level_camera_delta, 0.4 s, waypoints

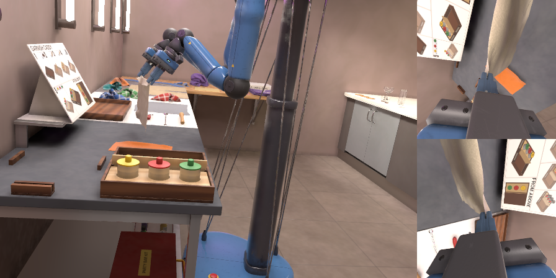R -292 178 1666, -53 82 -21, -77 -57 -29, 2. L -217 177 1469, -54 82 -21, 77 57 29, 2. Base. Camera 1286, 3 26 97, 99 -10 0

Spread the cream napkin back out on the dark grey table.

R552509532502515496501 L527510524502514496501 B500500500
